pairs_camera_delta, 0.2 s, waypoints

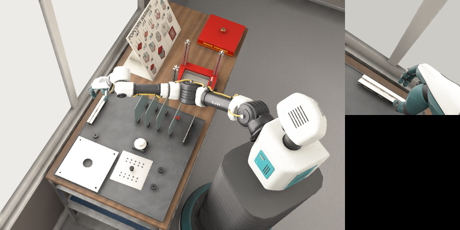R -354 -85 1744, -14 59 80, -93 -35 9, 39, tips 15 20 124, 24 74 126, 6 74 125, -10 40 66, -21 39 60. Base. Camera 1583, 8 -51 -86

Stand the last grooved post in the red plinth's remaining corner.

position x=-10 y=+17 z=+10 rotation rx=-6.9 ry=-0.7 rz=+1.5 grip=+1 thumb thumb_x=+0 thumb_y=+0 thumb_z=+0 ring ring_x=+0 ring_y=+0 ring_z=+0 little little_x=+0 little_y=+0 little_z=+0 | base forward=+0 left=+0 turn_left=+0.0
